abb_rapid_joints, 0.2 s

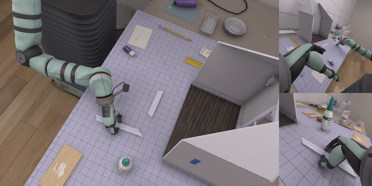R joints 7 34 3 102 22 -85 121, 484 -465 4, 46 10 -88, 22 -98 0, 10, tips 15 23 91, 15 53 92, 5 38 54. L joints 29 55 -30 133 99 -54 62, 336 48 203, -46 -72 -51, -86 51 5, 81, tips 13 10 103, 18 -89 104, 3 -89 105. Torso joints 227. Camera 595 -707 834, -11 44 -89, 90 42 10
T_ROB_R: MoveAbsJ [7.1,33.5,2.7,101.9,22.4,-85.3,121.1], vmax, fine, tool0;
T_ROB_R: g_MoveTo 9.6;
T_ROB_R: Set_thumb [14.8,23.3,90.9];
T_ROB_R: Set_index [14.7,52.9,91.8];
T_ROB_R: Set_middle [5.3,38.0,53.6];
T_ROB_L: MoveAbsJ [29.1,54.9,-29.9,133.0,98.6,-53.9,62.3], vmax, fine, tool0;
T_ROB_L: g_MoveTo 80.6;
T_ROB_L: Set_thumb [12.7,10.2,103.3];
T_ROB_L: Set_index [17.8,-89.0,104.3];
T_ROB_L: Set_middle [3.4,-89.4,105.3];
Set_torso [226.9];

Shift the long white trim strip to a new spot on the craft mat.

T_ROB_R: MoveAbsJ [7.1,33.5,2.5,101.4,22.1,-84.6,121.0], vmax, fine, tool0;
T_ROB_R: g_MoveTo 6.3;
T_ROB_R: Set_thumb [14.8,24.3,89.9];
T_ROB_R: Set_index [15.4,48.4,90.2];
T_ROB_R: Set_middle [5.3,37.1,54.4];
T_ROB_L: MoveAbsJ [29.1,54.9,-30.0,133.0,98.6,-54.0,62.3], vmax, fine, tool0;
